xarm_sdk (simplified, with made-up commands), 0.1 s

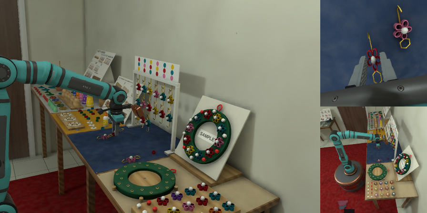R 653 122 65, 5 16 -98, 1 99 16, 26. Base. Camera 91 -1139 601, 54 80 -26, 84 -54 6
arm.set_servo_cartesian([652.7, 122.0, 65.5, 170.5, 2.9, 178.9])
arm.set_gripper_position(199)
base.move(0.0, 0.0, 0.0)

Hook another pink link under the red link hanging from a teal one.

arm.set_servo_cartesian([670.3, 112.8, 76.3, 167.9, 14.0, 178.3])
arm.set_gripper_position(168)
base.move(0.2, -0.1, 0.0)
